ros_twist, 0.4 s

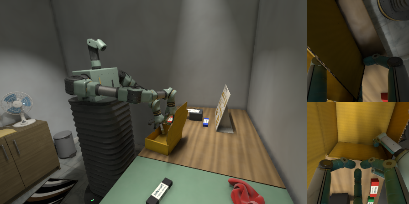R 532 147 91, 0 4 -100, -85 52 2, 14, tips 0 -15 132, 13 8 132, -12 7 133. L 458 141 14, 26 -1 -97, -97 2 -26, 31, tips 0 23 131, 25 -13 135, -17 -8 127. Base. Camera 836 -792 561, -41 87 -28, 91 41 -7

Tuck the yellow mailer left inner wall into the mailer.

right_twist: {linear: {x: 0.000, y: -0.001, z: -0.012}, angular: {x: 0.00, y: 0.00, z: -0.11}}
right_gripper: {position: 0.014}
right_thumb: {thumb_x: 0.000, thumb_y: 0.000, thumb_z: 0.000}
right_index: {index_x: 0.000, index_y: 0.000, index_z: 0.000}
right_middle: {middle_x: 0.000, middle_y: 0.000, middle_z: 0.000}
left_twist: {linear: {x: 0.000, y: 0.000, z: 0.000}, angular: {x: 0.00, y: 0.00, z: 0.00}}
left_gripper: {position: 0.031}
left_thumb: {thumb_x: 0.000, thumb_y: 0.000, thumb_z: 0.000}
left_index: {index_x: 0.000, index_y: 0.000, index_z: 0.000}
left_middle: {middle_x: 0.000, middle_y: 0.000, middle_z: 0.000}
cmd_vel: {linear: {x: 0.000, y: 0.000}, angular: {z: 0.000}}
